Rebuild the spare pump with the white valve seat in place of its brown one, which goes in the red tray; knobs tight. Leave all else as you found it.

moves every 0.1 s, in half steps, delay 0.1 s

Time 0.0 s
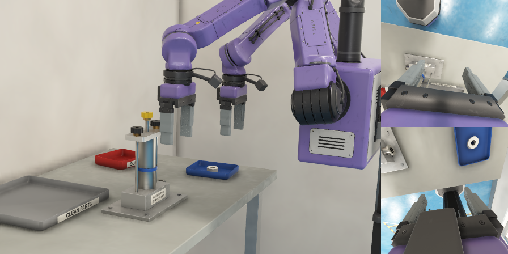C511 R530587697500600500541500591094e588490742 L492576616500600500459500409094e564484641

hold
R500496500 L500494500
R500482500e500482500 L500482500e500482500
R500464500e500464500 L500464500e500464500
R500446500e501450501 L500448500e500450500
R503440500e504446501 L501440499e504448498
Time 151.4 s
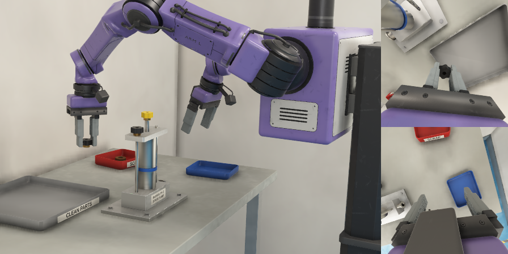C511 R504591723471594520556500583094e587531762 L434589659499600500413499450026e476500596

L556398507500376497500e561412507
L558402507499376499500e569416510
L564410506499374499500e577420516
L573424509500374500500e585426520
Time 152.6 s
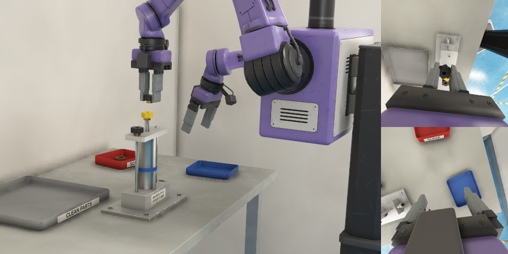C511 R504591723471594520556500583094e587532762 L474561664499600500588501452026e521465608

L516562501501482499500e485512519
L503558500e484514521
L503548500e485514519
L501528501
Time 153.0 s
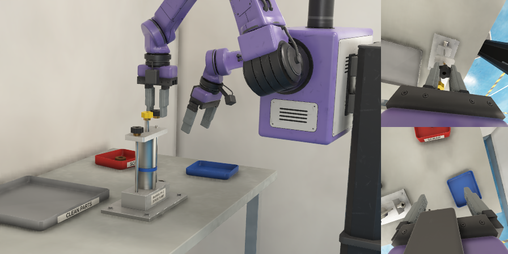C511 R504591723471594520556500583094e587531762 L478572664500600500595500468026e520466611

L500512500
hold
hold
hold
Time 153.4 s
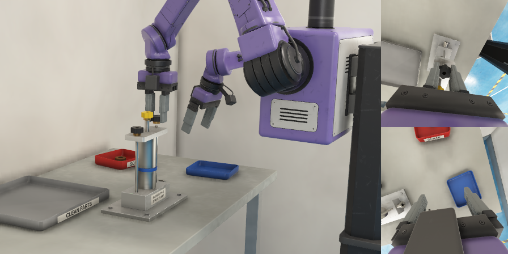C511 R504591723471594520556500583094e587532762 L478575665500600500595500468026e519467613

L501506501
L503510505
L502514504499500499500
L500514503
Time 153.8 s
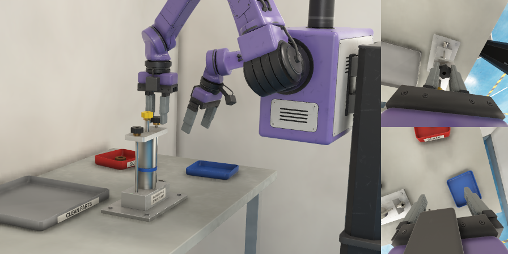C511 R504591723471594520556500583094e587532762 L478576665500600500595500468026e519468613

hold
hold
hold
hold
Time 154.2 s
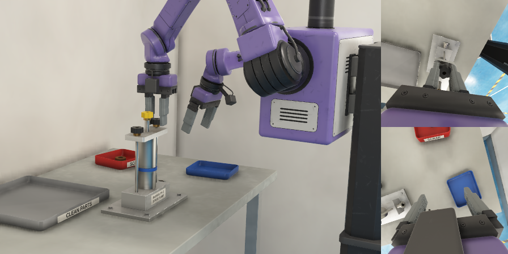C511 R504591723471594520556500583094e587532762 L478577665500600500595500468026e518469614

L503504500500550500500
L504504498500600500500
L505504497500636500500e442506456
L504504496500644500500
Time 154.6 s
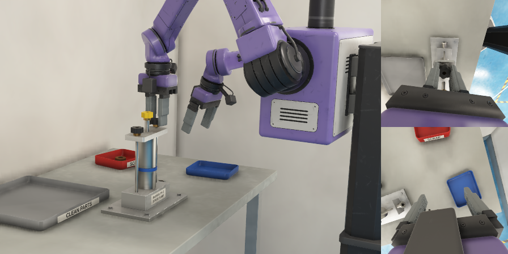C511 R504591723471594520556500583094e587532762 L478577665500600500577500437026e515469612

L504504496500646500500
L503504497500648500500e432522450
L501504496500648500500
L501504496501648499500
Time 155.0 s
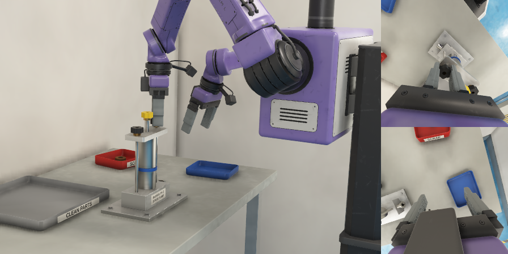C511 R504591723471594520556500583094e587532762 L478577665500600500511500401026e505471604

L501504496501648499500e432540450
L500504497500648500500
L500504497500648500500e435552455
L499504499499648499500
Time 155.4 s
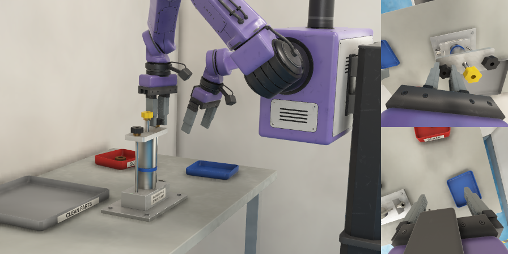C511 R504591723471594520556500583094e587532762 L478577664499600500421499439026e493477595

L499504499499646499500
L499504499499646499500e449560467
L497504500500646500500
L497504500500648500500
